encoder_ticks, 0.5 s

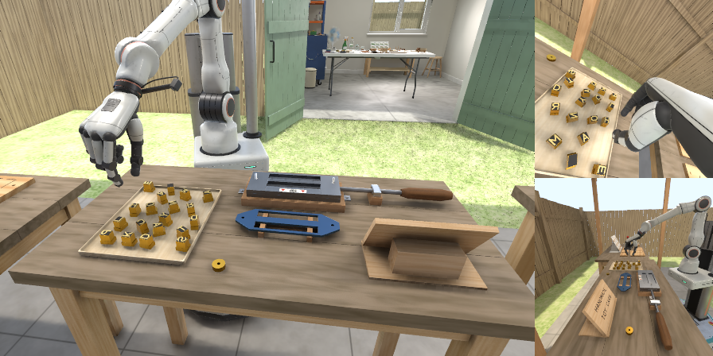R joints 30 -6 121 -5 28 -11, 535 -250 955, 5 -3 -100, 88 -47 6, 21, tips 21 37 176, 22 96 178, 9 62 106, -14 57 94, -31 55 84. Torso joints 402. Base. Camera 1246 -39 1294, -86 17 -47, 20 98 -1
2394,1977,3430,1996,2371,1918,21,21,37,176,22,96,178,9,62,106,-14,57,94,-31,55,84,402,0,0,2048

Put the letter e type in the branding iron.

2486,1989,3427,2351,2486,1299,21,21,37,177,21,97,178,9,61,106,-14,57,94,-30,55,84,402,0,0,2048
